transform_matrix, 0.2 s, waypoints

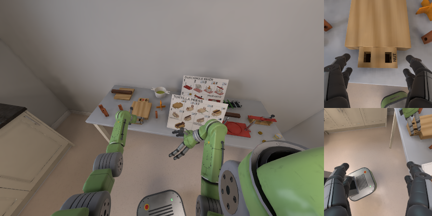R 361 -150 216, 20 63 -75, 91 -40 -9, 126, tips 18 -74 147, 18 74 147, -18 74 147, -18 -74 147. L 713 90 61, 50 -18 -85, -34 -94 0, 126, tips 18 71 146, 18 -71 147, -18 -71 147, -18 71 147. Base. Camera 110 -18 829, 66 -15 -74, -22 -98 0
right matrix: 0.352 0.914 0.200 0.361 0.672 -0.396 0.626 -0.150 0.652 -0.087 -0.753 0.216; gripper: 0.126; thumb: 0.018 -0.074 0.147; index: 0.018 0.074 0.147; middle: -0.018 0.074 0.147; ring: -0.018 -0.074 0.147
left matrix: 0.800 -0.338 0.496 0.713 -0.287 -0.941 -0.178 0.090 0.527 0.001 -0.850 0.061; gripper: 0.126; thumb: 0.018 0.071 0.146; index: 0.018 -0.071 0.147; middle: -0.018 -0.071 0.147; ring: -0.018 0.071 0.147
base: 0.000 0.000 0.000

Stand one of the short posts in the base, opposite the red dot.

right matrix: 0.352 0.914 0.200 0.361 0.671 -0.396 0.627 -0.150 0.652 -0.087 -0.753 0.216
left matrix: 0.801 -0.338 0.495 0.723 -0.287 -0.941 -0.178 0.087 0.526 0.001 -0.850 0.035; index: 0.018 -0.071 0.146; middle: -0.018 -0.071 0.146; ring: -0.018 0.071 0.146
